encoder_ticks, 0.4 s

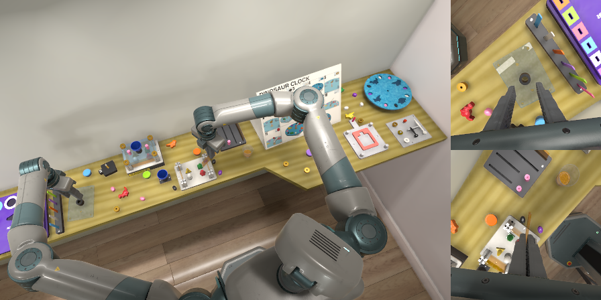R joints 94 14 -93 94 -86 88 -37, 591 12 985, 0 0 -100, -89 -45 0, 2. L joints 99 56 -113 63 -78 78 -29, 670 586 935, 0 0 -100, 55 83 0, 42. Torso joints 711. Base. Camera 61 143 2041, 44 -16 -88, -40 -92 -3
3121,2212,991,3117,1069,3049,1625,2,3180,2687,758,2764,1159,2941,1717,42,711,0,0,2048

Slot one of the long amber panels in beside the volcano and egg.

3124,2137,990,3116,1071,3041,1936,0,3179,2687,758,2764,1159,2941,1717,42,711,0,0,2048
